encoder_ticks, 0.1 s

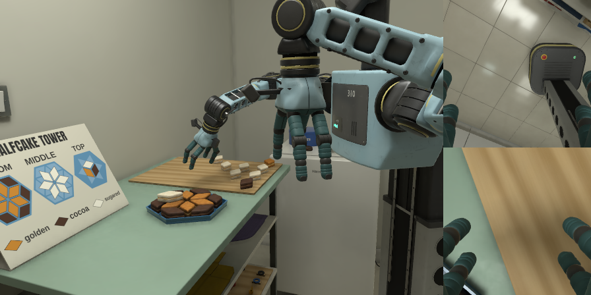R joints 105 71 -114 115 -118 82 8, 491 -387 101, 31 -37 -88, -77 -63 0, 81, tips 19 -49 131, 19 48 131, -19 48 131, -19 -49 132. L joints 119 81 -90 119 -71 113 -48, 360 337 270, 0 0 -100, 0 -100 0, 112, tips 19 66 131, 19 -66 131, -19 -66 131, -19 66 131. Torso joints 728. Base. Camera 545 885 419, -11 -97 -21, -99 12 -4
3247,2857,753,3356,700,2984,2139,81,19,-49,131,19,48,131,-19,48,131,-19,-49,132,3408,2967,1020,3399,1241,3328,1501,112,19,66,131,19,-66,131,-19,-66,131,-19,66,131,728,0,0,2048

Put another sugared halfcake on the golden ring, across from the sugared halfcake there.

3260,3075,750,3419,660,2894,1872,82,19,-49,131,19,49,131,-19,49,131,-19,-49,132,3407,2966,1020,3399,1240,3328,1501,112,19,66,131,19,-66,131,-19,-66,131,-19,66,131,728,0,0,2048
